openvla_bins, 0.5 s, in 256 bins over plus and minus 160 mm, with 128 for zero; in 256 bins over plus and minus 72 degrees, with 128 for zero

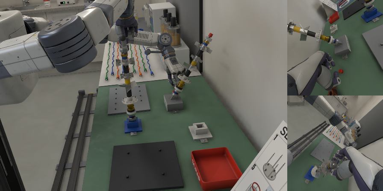R -68 -167 1017, 9 90 43, -6 -42 90, 22, tips 14 29 124, 24 67 125, 6 64 125, -10 41 57, -22 41 52. L 148 -47 1387, 9 90 43, -41 -37 83, 9, tips 17 -30 107, 18 -64 108, 7 -43 74, -10 -40 66, -21 -39 59. Camera 612, -9 -90 -43

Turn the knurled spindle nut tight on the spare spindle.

127 129 128 136 205 166 17 129 128 128 128 128 128 128 128 128 127 129 127 128 129 127 128 128 128 128 128 128 24 128 128 128 128 128 128 128 128 128 128 128 128 128 128 128
